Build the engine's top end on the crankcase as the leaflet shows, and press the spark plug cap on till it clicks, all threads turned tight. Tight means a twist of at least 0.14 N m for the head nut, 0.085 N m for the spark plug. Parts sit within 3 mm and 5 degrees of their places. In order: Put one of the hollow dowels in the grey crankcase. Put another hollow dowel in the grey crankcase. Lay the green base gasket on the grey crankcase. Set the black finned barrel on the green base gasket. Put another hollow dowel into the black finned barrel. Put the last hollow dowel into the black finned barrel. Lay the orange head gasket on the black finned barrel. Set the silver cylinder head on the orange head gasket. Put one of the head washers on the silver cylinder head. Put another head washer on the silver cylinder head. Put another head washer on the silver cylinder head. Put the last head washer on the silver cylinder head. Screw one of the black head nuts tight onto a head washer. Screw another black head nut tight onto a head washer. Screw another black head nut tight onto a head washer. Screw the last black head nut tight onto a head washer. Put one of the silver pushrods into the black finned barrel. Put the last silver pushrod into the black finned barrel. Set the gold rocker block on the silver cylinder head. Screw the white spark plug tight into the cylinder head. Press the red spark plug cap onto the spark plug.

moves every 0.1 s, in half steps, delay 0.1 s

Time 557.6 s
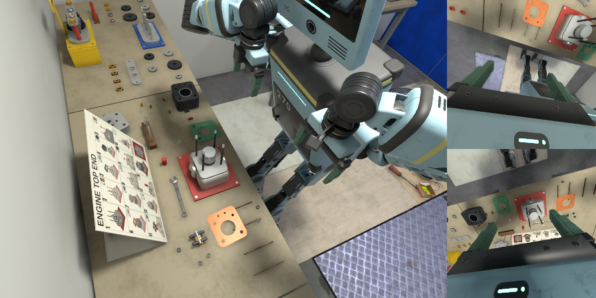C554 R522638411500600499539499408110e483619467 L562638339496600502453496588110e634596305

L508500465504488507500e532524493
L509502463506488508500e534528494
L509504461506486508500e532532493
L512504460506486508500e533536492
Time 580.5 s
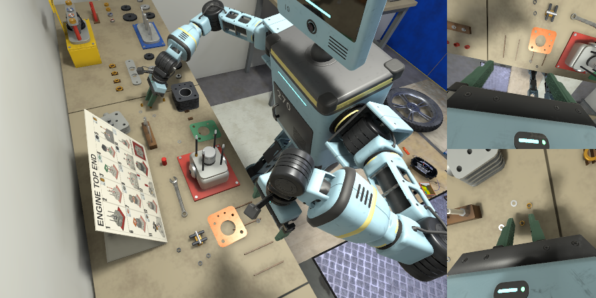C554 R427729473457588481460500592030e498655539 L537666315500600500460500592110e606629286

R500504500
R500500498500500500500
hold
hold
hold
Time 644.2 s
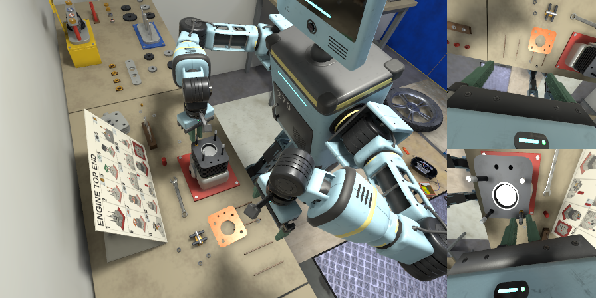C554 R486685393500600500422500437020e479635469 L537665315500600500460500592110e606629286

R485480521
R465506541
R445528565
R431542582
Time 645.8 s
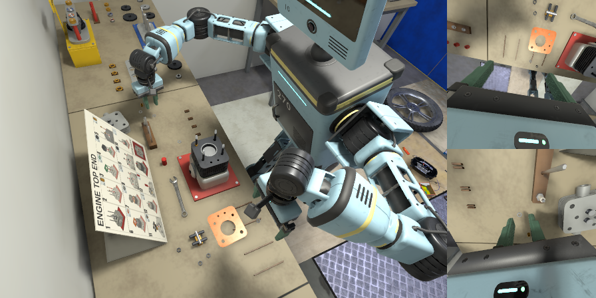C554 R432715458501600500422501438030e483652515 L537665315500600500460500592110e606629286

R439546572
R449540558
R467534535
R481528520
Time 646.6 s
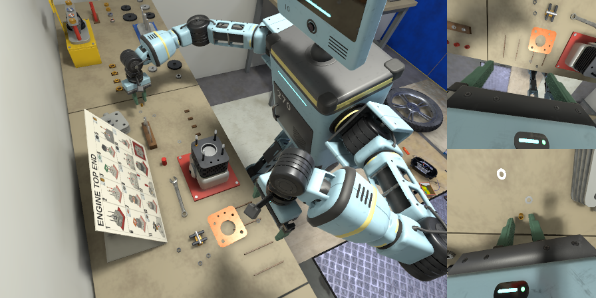C554 R419730475500600500422500438030e483658513 L537665315500600500460500592110e606629286

hold
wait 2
R500502500
R500506502
R500510502500502500500
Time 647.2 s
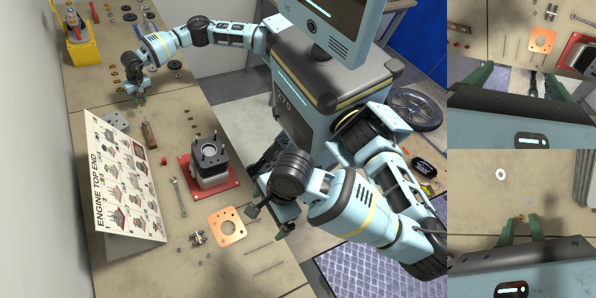C554 R419731475500600500422500438030e483659513 L537665315500600500460500592110e606629286

R500510500
R500512500
R500512500
R500512500
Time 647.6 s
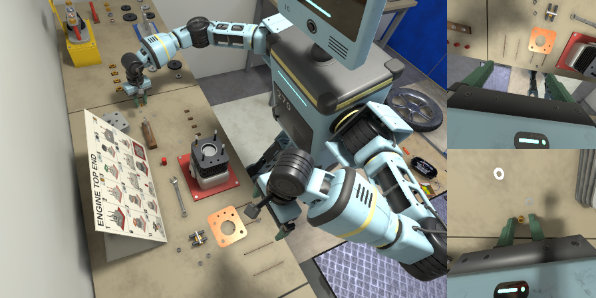C554 R418733475500600500421500438030e483659512 L537665315500600500460500592110e606629286

R500512500
R500512500
R500512500
R500512500
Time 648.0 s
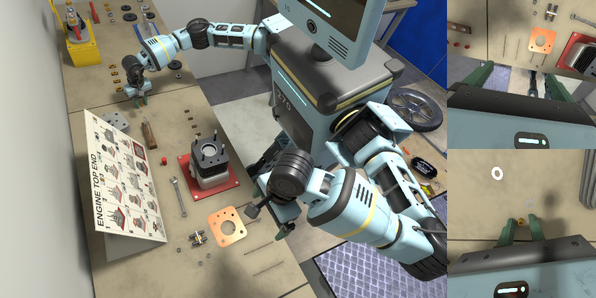C554 R418736475500600500421500438030e483661511 L538665315500600500460500592110e606629286

R500500500
hold
hold
hold
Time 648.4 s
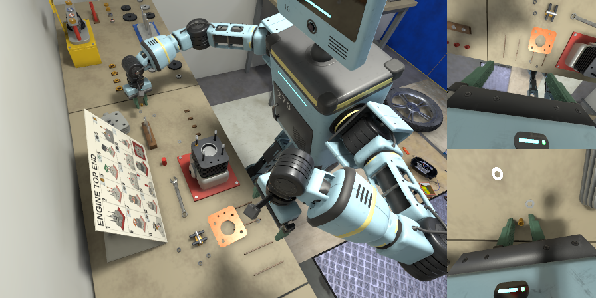C554 R419736475500600500421500438030e483661511 L537665315500600500460500592110e606629286

hold
hold
R500492502
R500486502
R500488500
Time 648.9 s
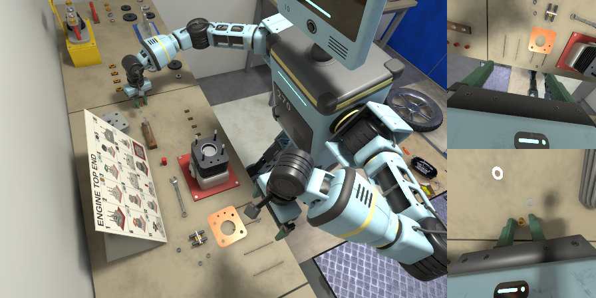C554 R418734475500600500421500438030e483660512 L537665315500600500460500592110e606629286

hold
hold
hold
R500500500500500500470
hold
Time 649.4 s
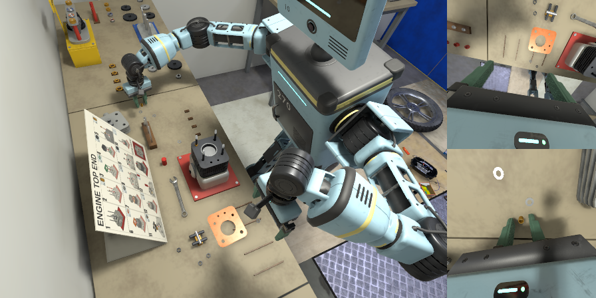C554 R419734475500600500421500438023e483660512 L537665315500600500460500592110e606629286

hold
hold
hold
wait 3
R500484500
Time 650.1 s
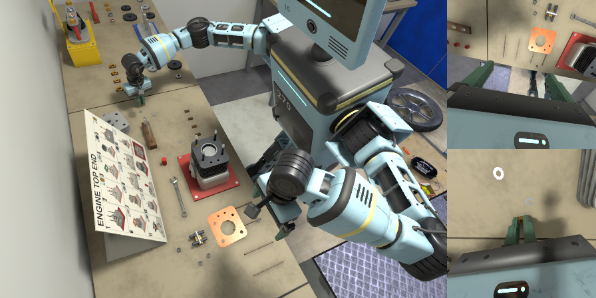C554 R419734475500600500421500438010e483660512 L537665315500600500460500592110e606629286

R502470499
R508464494
R518466486
R540460464
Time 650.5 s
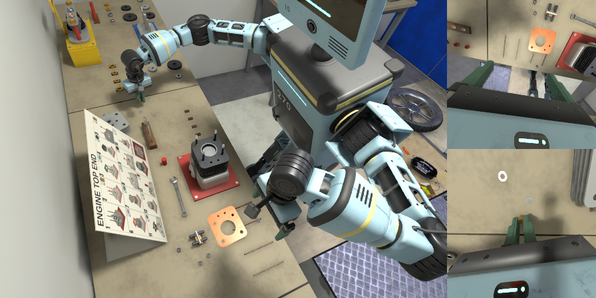C554 R420727473500600500421500438010e484657515 L537665315500600500460500592110e606629286

R563452443
R581448429
R589446423
R592446419500498498500
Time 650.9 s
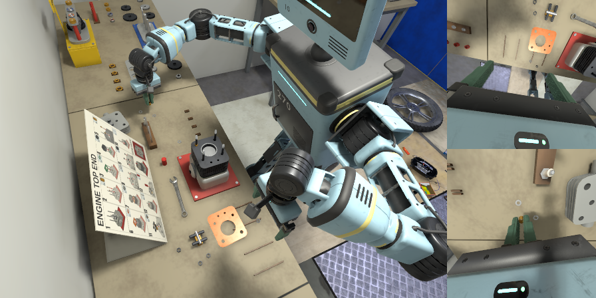C554 R436716459499600500421499438010e485653519 L538665315500600500460500592110e606629286

R592446419
R592448419e489478477
R594448418e485476468
R594446418e483478459
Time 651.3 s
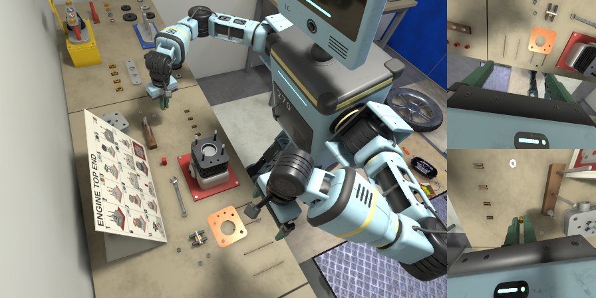C554 R456704442499600500422499438010e483648514 L537665315500600500460500592110e606629286

R592448419e482480448
R590446419e482476440
R592448417e482474428
R592448419e484472420
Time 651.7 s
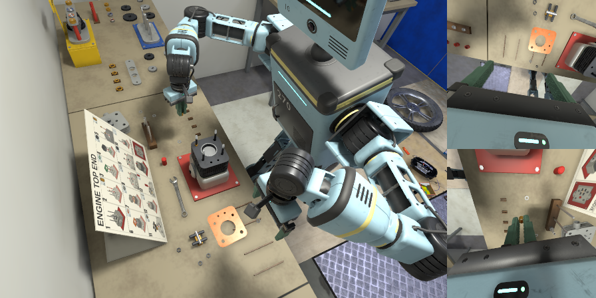C554 R473694427499600499422499438010e480645505 L537665315500600500460500592110e606629286

R592448419
R589452423
R583452428
R570460441
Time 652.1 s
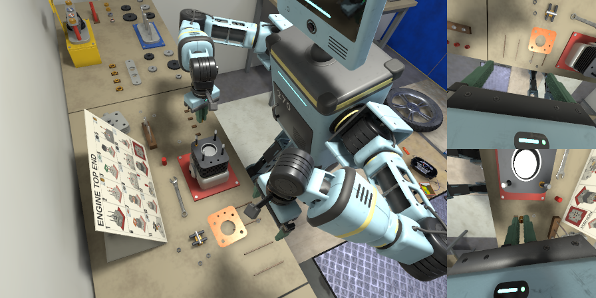C554 R495682408500600499422499438010e477637482 L537665315500600500460500592110e606629286

R553468453
R534482469500498500500
R519494482
R508508492
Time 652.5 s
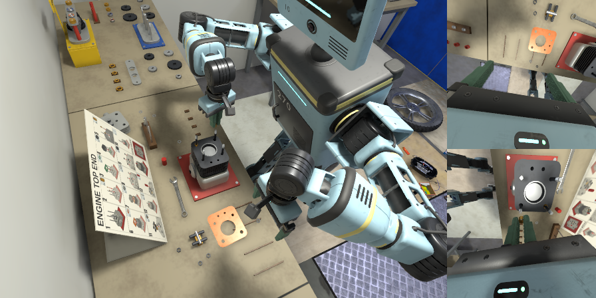C554 R503677400499600500422499437010e479634473 L538665315500600500460500592110e606629286

R502518499
R500516500
hold
hold
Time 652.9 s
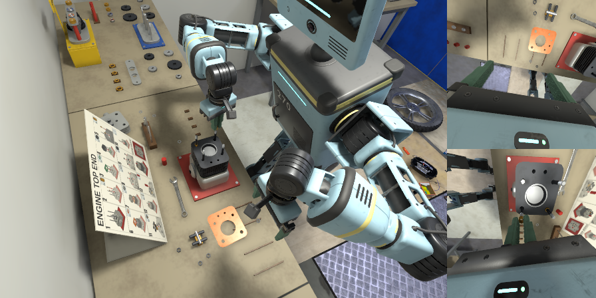C554 R503680400500600499422499437010e479635472 L537665315500600500460500592110e606629286

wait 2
R500502502
R500504502
R500508500
R500510500
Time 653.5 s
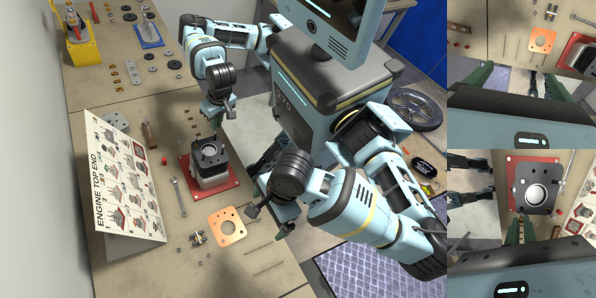C554 R503680400499600499422499437010e478635472 L537665315500600500460500592110e606629286

R500510500
R500510500
R500510500
hold
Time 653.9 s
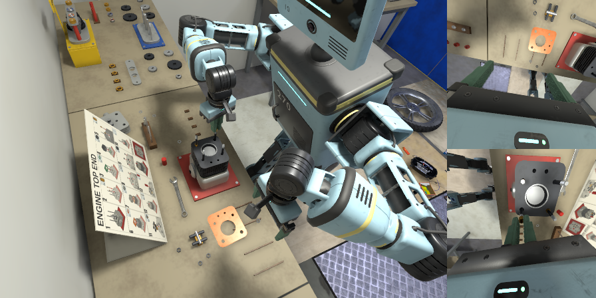C554 R503683400500600499422499437010e478637472 L537665315500600500460500592110e606629286

hold
hold
R500508500
R498520500
R498538500
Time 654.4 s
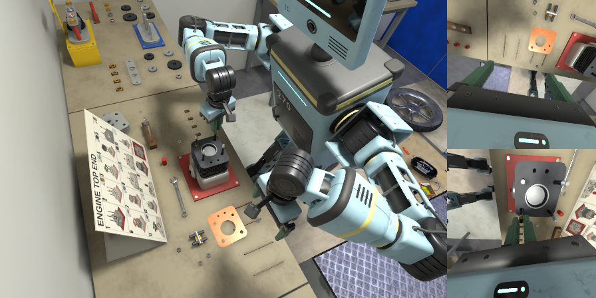C554 R503684400500600499422499437010e478638472 L538665315500600500460500592110e606629286

R500548500
R500542500e500516500
R500528498
R500514500
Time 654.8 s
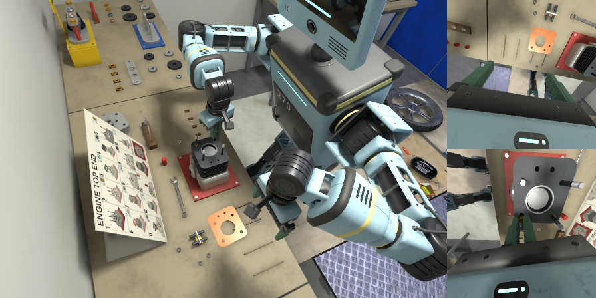C554 R503692400500600499422499437010e478641473 L537665315500600500460500592110e606629286

hold
R498500500
hold
hold
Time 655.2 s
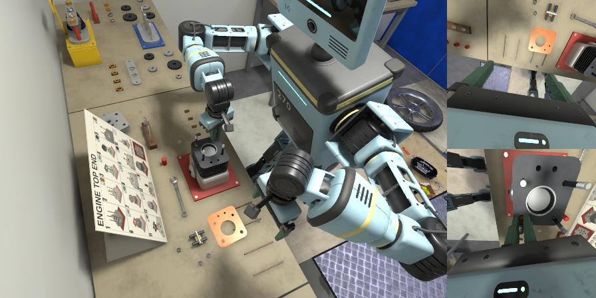C554 R503694400500600499422499437010e478642473 L537665315500600500460500592110e606629286

hold
R499498498
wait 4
R499502498
R497506497
R497510497
R497512497
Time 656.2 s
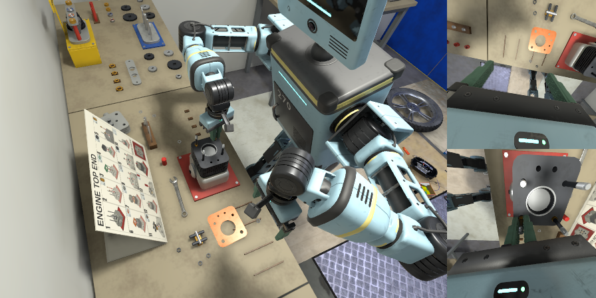C554 R503695400500600500422500437010e478643472 L538665316500600500460500592110e606629286

R497514497
R497514497
R497514497
R497512497
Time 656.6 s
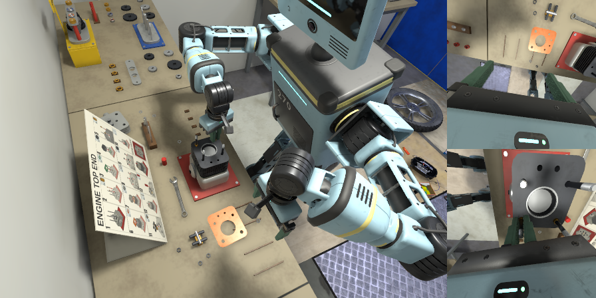C554 R503697400500600500422500437010e478644472 L538665316500600500460500592110e606629286

R498500500500500500500
hold
hold
hold
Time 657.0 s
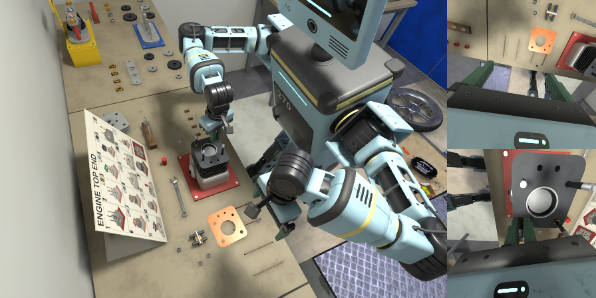C554 R503697400500600500422500437010e478644473 L537665315500600500460500592110e606629286

hold
hold
R499500498500502500510
hold
